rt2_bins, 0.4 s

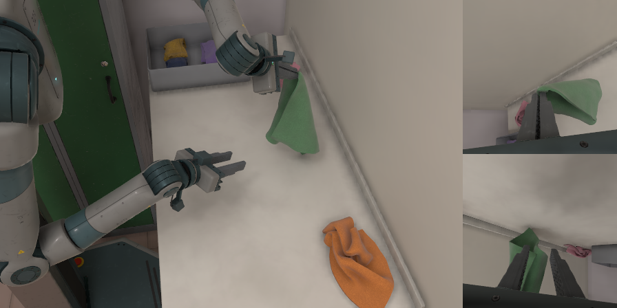R 494 -90 141, 78 41 -47, -47 88 0, 40. L 669 -28 345, 68 39 -62, -17 -74 -65, 3. Base. Camera 258 -855 1029, 20 65 -73, 95 -30 -1

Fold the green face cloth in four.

0 128 128 128 128 128 128 176 130 127 129 166 161 120 255 128 128 128
